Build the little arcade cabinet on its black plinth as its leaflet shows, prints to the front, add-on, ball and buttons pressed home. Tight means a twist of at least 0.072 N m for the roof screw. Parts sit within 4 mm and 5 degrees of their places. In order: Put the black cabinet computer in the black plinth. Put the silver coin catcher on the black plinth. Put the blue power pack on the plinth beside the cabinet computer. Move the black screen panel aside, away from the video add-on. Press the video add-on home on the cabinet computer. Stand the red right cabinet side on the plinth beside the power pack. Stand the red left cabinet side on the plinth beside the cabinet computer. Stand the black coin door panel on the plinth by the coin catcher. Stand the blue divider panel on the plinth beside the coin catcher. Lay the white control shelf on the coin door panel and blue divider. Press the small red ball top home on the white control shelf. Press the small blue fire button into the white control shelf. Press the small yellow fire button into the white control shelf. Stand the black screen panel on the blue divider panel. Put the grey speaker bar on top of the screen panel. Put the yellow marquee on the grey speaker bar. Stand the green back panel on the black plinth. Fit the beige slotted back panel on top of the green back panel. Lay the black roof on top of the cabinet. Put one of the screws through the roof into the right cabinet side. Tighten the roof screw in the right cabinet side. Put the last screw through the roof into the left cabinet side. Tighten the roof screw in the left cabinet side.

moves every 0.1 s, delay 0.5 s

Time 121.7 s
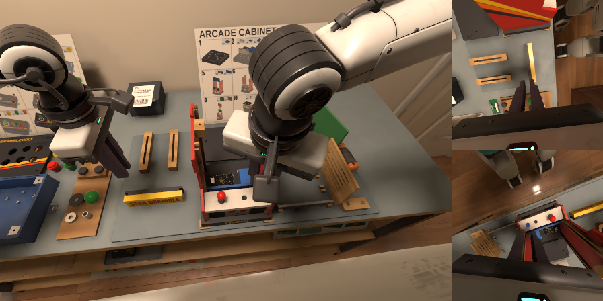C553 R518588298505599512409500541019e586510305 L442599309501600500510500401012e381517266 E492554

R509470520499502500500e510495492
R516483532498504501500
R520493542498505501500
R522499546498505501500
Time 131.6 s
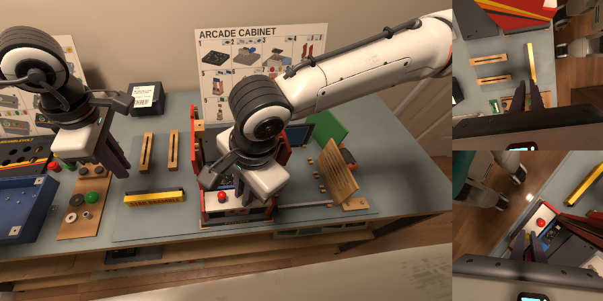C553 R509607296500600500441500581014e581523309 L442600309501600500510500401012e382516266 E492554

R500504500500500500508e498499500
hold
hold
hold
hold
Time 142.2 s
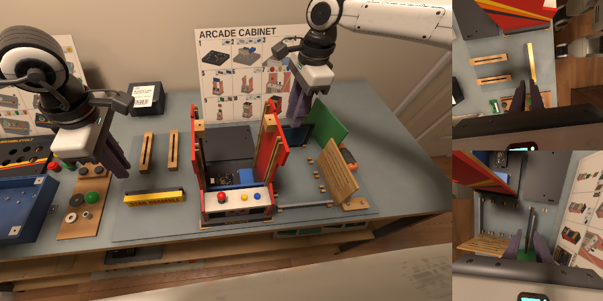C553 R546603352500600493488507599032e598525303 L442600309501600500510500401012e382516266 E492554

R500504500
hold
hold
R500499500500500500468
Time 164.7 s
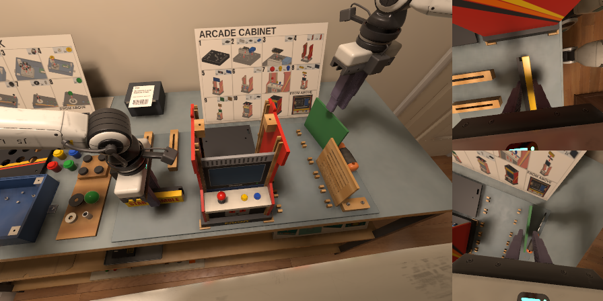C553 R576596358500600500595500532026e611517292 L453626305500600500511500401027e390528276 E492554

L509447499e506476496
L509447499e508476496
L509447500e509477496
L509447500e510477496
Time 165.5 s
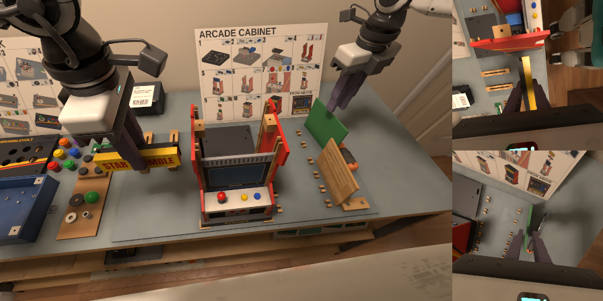C553 R576596358500600500595500532026e611517292 L460578305501600500511500401027e392505272 E492554

L554498496e543490517
L554499495
L552499496
L542503497
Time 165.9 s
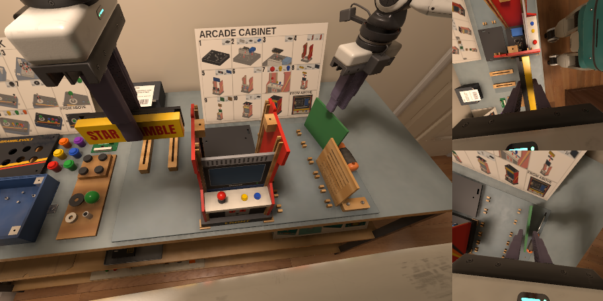C553 R576596358500600500595500532026e611517293 L467558304501600500511500401027e399495272 E492554

L530508497
L519507499
L512505499
L506502500
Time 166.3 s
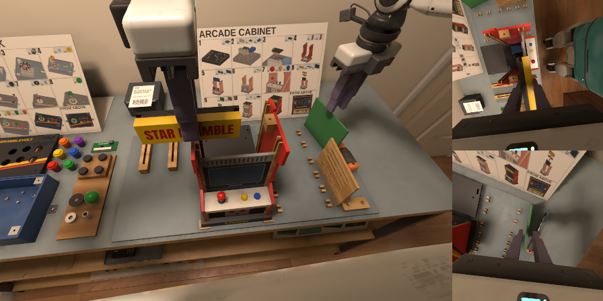C553 R576596358500600500595500532026e611517292 L490556302500600500511500401027e418490280 E492554

hold
hold
hold
hold
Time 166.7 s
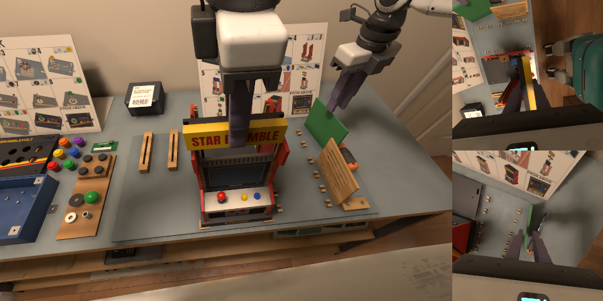C553 R576596358500600500595500532026e611517292 L504559301500600500511500401027e431491283 E492554

hold
hold
hold
hold
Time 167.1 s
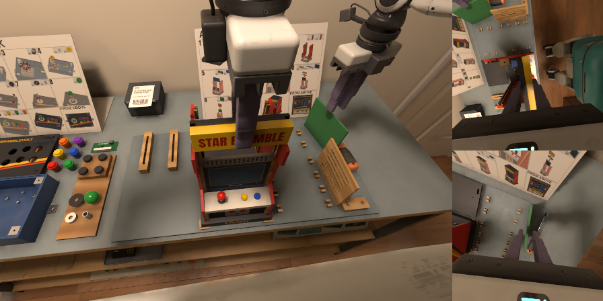C553 R576596358500600500595500532026e611517292 L506559301501600500511500401027e432491284 E492554

L501503499
L501506499
L501509500
L500510500
L500510500
L500508500
L500505500
hold
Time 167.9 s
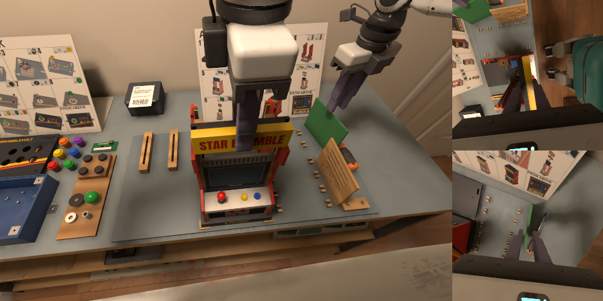C553 R576596358500600500595500532026e611517292 L506561301501600500511500401027e432491284 E492554

hold
hold
R500512500 L500511500
R500524500 L500521500
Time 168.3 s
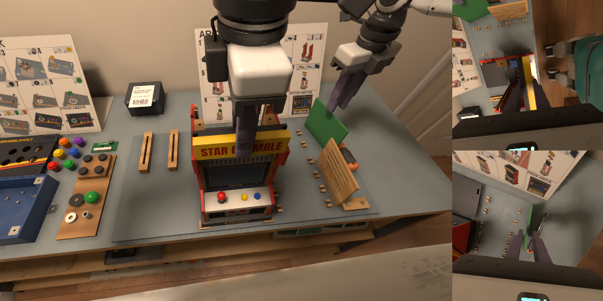C553 R576596358500600500595500532026e611517292 L506565301501600500511500401027e432493285 E492554

R500527501 L500519500e502504503
R500523501 L500512500
R500516499 L500507500
R500510499 L500505500
hold
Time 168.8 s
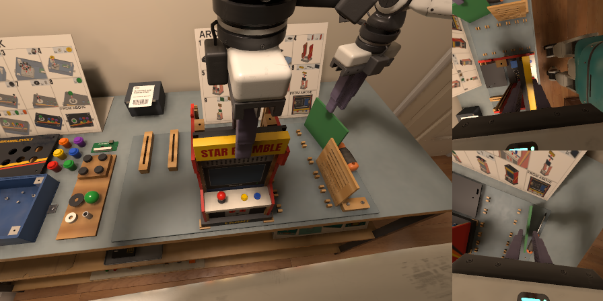C553 R576598358500600500595500532026e611518293 L506567301501600500511500401027e432494286 E492554

hold
R500500501500500500474
hold
hold
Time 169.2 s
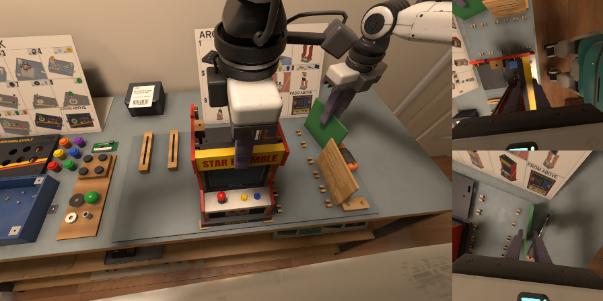C553 R576608358500600500595500532026e610522294 L506574301501600500511500401027e432496287 E492554

hold
hold
hold
hold
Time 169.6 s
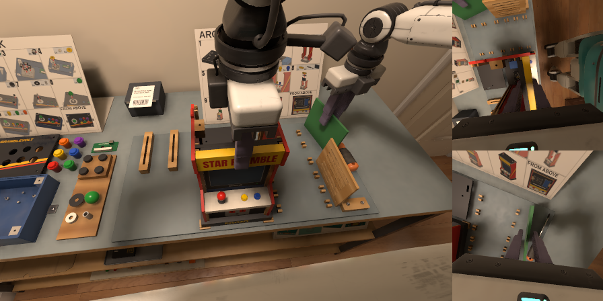C553 R576609358500600500595500532026e610522294 L506574301500600500511500401027e433496287 E492554

hold
L500501500500500500510
L500501500500500500508
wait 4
R498488499500499500500 L500489499
R495467498500497500500 L500468500
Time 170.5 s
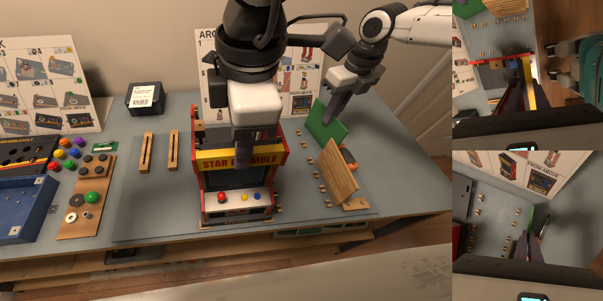C553 R576609358500600500595500532005e610522294 L506574301500600500511500401027e433496287 E492554

R491451496500495500500e501480494 L494459499
R488447494500494500500e499478495 L484467495
R485449494500493500500e496478497 L471482493
R484451493499492500500 L459495491
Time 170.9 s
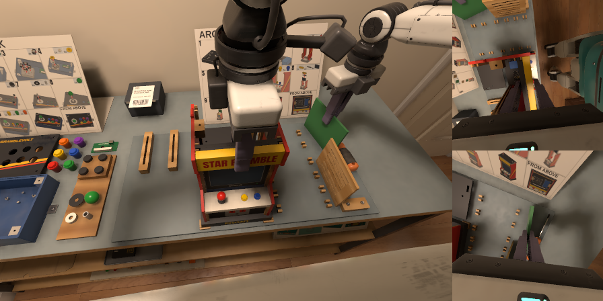C553 R576609358500600500595500532005e610522294 L506574301500600500511500401035e433496287 E492554

R479455491499489500500 L453503489
R470460488500485500500 L453506488
R464466485500481500500 L459515490e463508486
R461469484500479500500 L468530493e472512491
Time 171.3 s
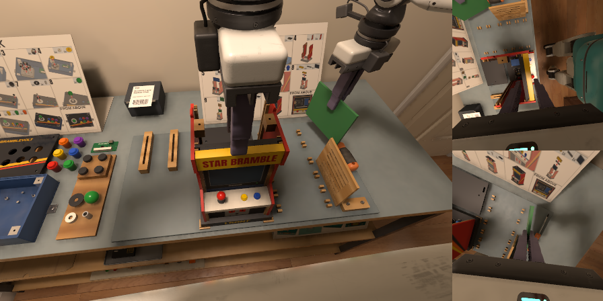C553 R572591357500600501592500538005e610515292 L503560300501600500511500401035e429491283 E492554

R461470484500479500500 L474540494
R460470484499479500500e479482506 L476543494
R459469483499479500500e477482506 L478541494
R459469483500479500500e476484505 L481536495
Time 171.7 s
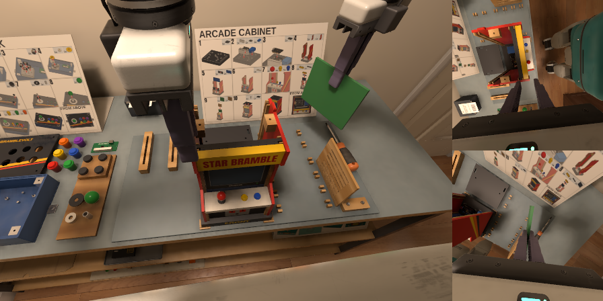C553 R563571353500600500584500554005e607507292 L484560296501600501511501401035e410492277 E492554

R460471483500479500500e474485505 L486528496
R460471483500479500500e472485505 L490518498
R458475483500478501500e471487505 L494510499
R455482482500477501500e469489505
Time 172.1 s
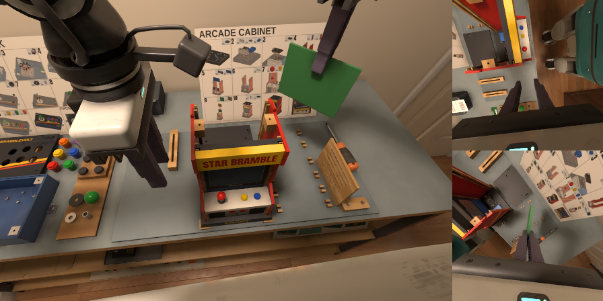C553 R545557345500600500563500578005e599500294 L471575293501600500511500401035e398499274 E492554

R457489482500477500500e469492505 L500501500
R461494483500479500500e472496505
R469497487500484501500e478498504 L500500500
R479499492500489501500e485499502
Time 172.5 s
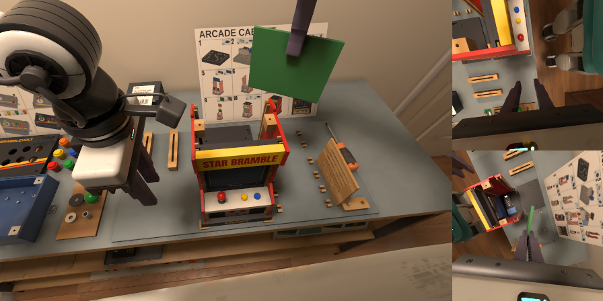C553 R527544338501600500534500594005e588493296 L464588291501600500511500401035e393505273 E492554

R488500496500494500500
R495500498500498500500
hold
hold
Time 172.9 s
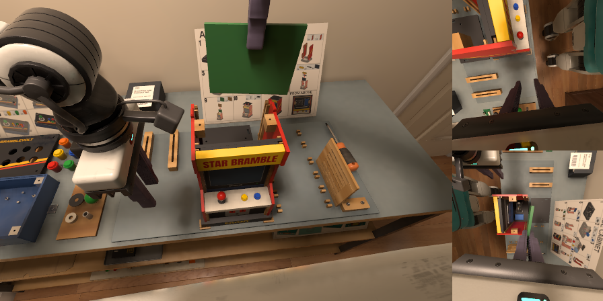C553 R509538330501600500501500600005e574489299 L464589291500600500511500401035e392506273 E492554

hold
hold
hold
hold
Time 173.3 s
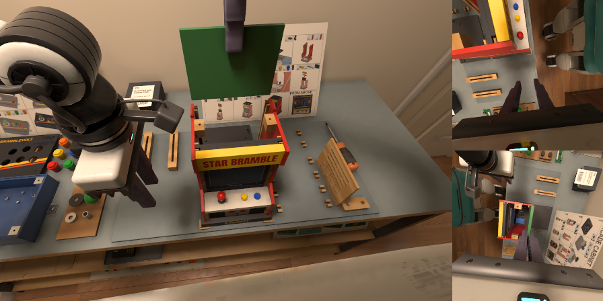C553 R502538327501600500489500599005e569489299 L464589291500600500511500401035e392506273 E492554

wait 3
R502502500
R502506501
R501509501
R500510500
R500508499
R500506500
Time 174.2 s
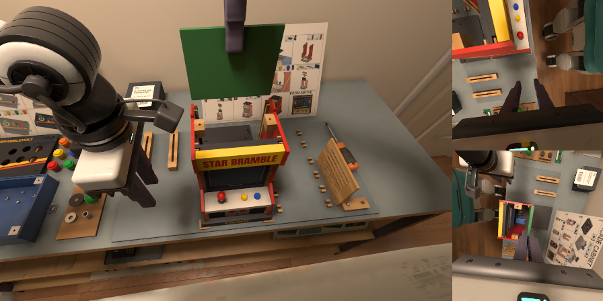C553 R503538327500600500490500599005e570489299 L464589291500600500511500401035e392506273 E492554

R500506500
R500506500
hold
hold
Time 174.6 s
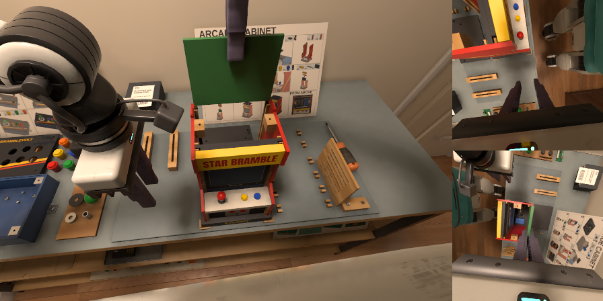C553 R503542327500600500490500599005e571491300 L464589291500600500511500401035e392506273 E492554

hold
R500516500
R500533500e507511505
R501539500499499500500e507513506
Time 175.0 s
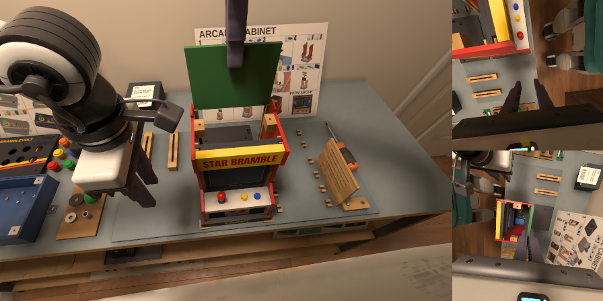C553 R503544327500600500490500599005e572492301 L464589291500600500511500401035e392506273 E492554

R500538500e505515507
R500538500e505516507
R500538499e504515506
R500537499e503515506
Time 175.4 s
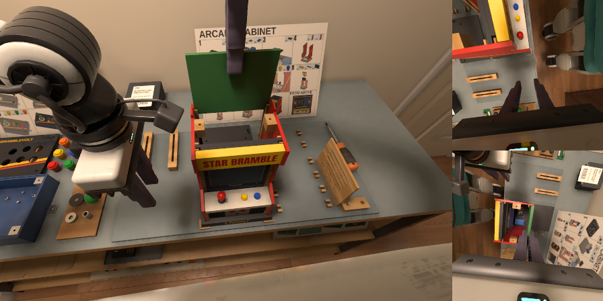C553 R503549327500600501490500599005e572493301 L464589291500600500511500401035e392506273 E492554

R500537499e502516506
R500538500e501516506
R500538500e500517506
R500538499e499518506
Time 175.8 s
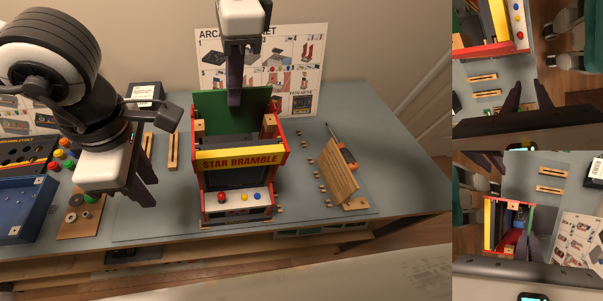C553 R503567327500600500489500599005e574500304 L464589291500600500511500401035e392506273 E492554

R500537499e499516505
R499532499e498514504
R500527499e499512503
R500518499
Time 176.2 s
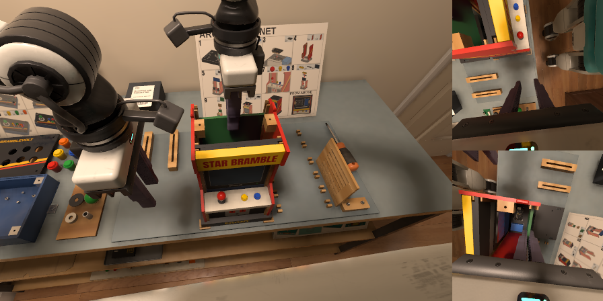C553 R503584327500600500489500599005e575507307 L464589291500600500511500401035e392506273 E492554

R500509499
R500503499
hold
hold
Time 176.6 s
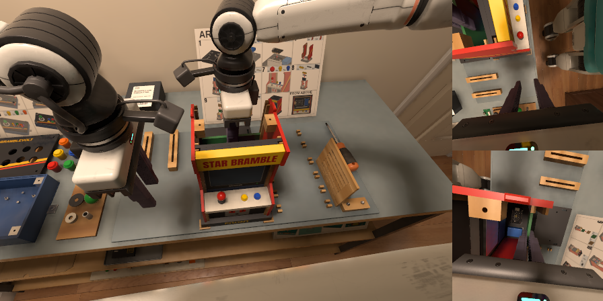C553 R503599327500600500489500599005e574514309 L464589291500600500511500401035e392506273 E492554

R500501500500500500510
R500501500500500500508
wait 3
R500500500
R500488500
R501467500
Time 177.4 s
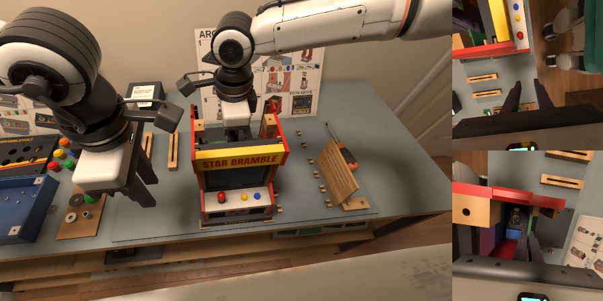C553 R503603328500600500489500599005e573516310 L464589291500600500511500401035e392506273 E492554

R503452500500499500500
R506449499500496500500e508476491
R509450499499494500500e510476490
R511451499499493500500e510480490
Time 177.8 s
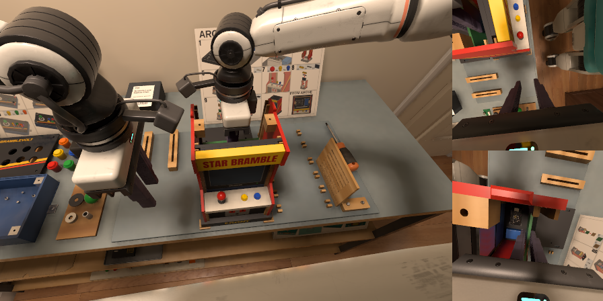C553 R503603327500600500489500599013e573516310 L464589291500600500511500401035e392506273 E492554

R514453499500491500500e512483490
R519457498500488499500e513486490
R527467496500483499500e522492489
R538482495500475500500e533502488
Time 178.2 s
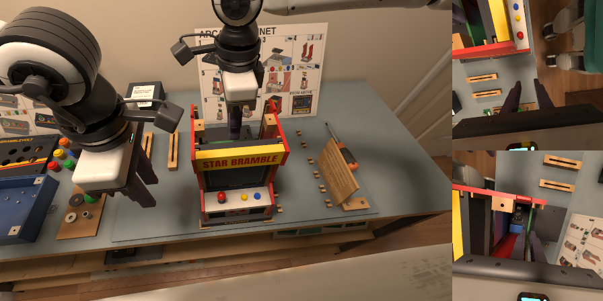C553 R504585327500600500487500599013e576508307 L464589291500600500511500401035e392506273 E492554

R546495495500470500513e540509486
R548503494499470499500e540513484
R544511494499471499500
R540523495500473499500
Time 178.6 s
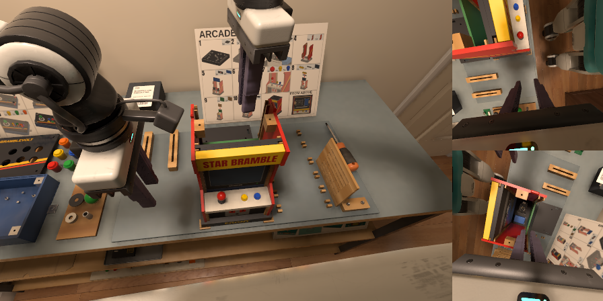C553 R511564327500600500472500596013e582500303 L464589291500600500511500401035e392506273 E492554

R539532495500475499500
R538534495499476500500
R537533495500476500500
R537533496500475500500e527519475
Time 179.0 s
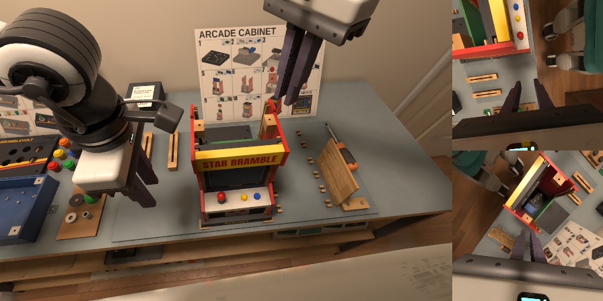C553 R529560324500600500436500577018e599503296 L464589291500600500511500401035e392506273 E492554

R537534495500475499500
R537534495500475499500
R533532496500478500500
R525528497500484500500
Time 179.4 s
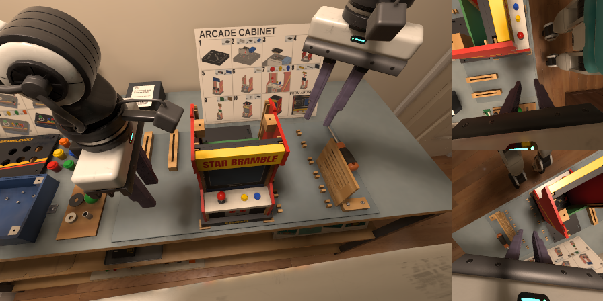C553 R547572322500600500411500546026e614514289 L464589291501600500511500401035e392506273 E492554

R517522498500489499500
R511515499500493500500
R506509499500496500500
hold
